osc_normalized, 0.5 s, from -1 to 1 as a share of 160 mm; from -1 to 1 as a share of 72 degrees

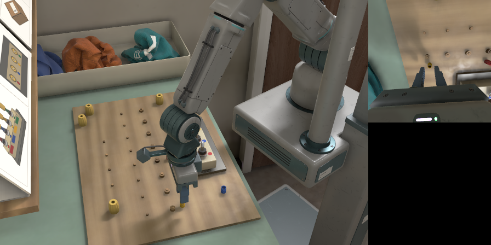R 39 493 57, -1 -1 -100, 93 -37 0, 24. Base. Camera -543 916 867, 63 -46 -63, -59 -81 0

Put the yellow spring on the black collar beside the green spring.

[0.000, 0.001, -0.076, 0.000, 0.000, 0.000, 0.56, 0.000, 0.000, 0.000]
